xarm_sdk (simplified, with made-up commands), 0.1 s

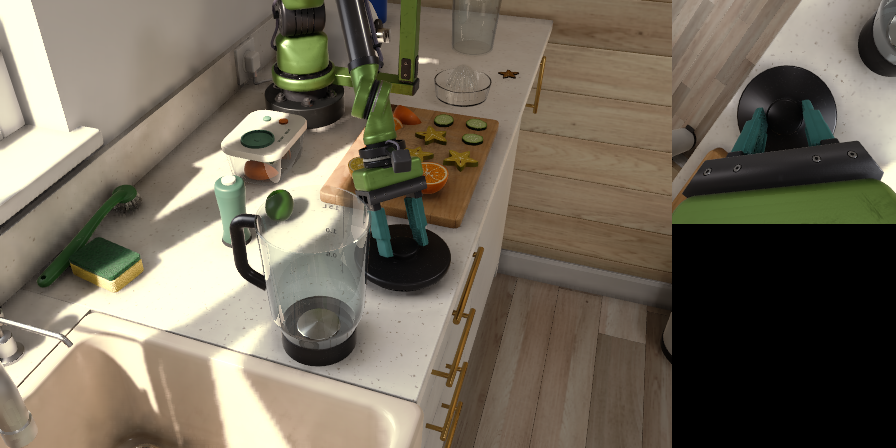R 422 341 43, 33 34 -88, 73 -68 0, 50. Camera 1209 553 689, -74 -30 -60, -36 93 -2
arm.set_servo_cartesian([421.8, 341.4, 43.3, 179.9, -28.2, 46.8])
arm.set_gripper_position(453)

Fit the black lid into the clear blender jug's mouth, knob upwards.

arm.set_servo_cartesian([422.4, 341.7, 62.2, 179.8, -28.3, 46.9])
arm.set_gripper_position(364)
